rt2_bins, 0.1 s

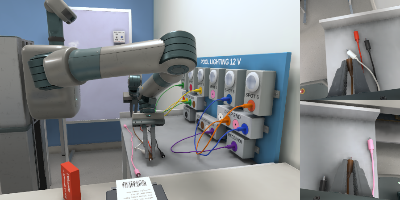R 415 -260 35, -5 -50 -87, -100 9 0, 14. L 420 271 66, 2 50 -86, 100 -4 0, 14. Base. Camera 259 -983 388, 21 96 -18, 98 -21 0

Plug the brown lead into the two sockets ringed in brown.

0 128 128 132 128 128 128 255 128 128 128 128 128 128 255 128 128 128
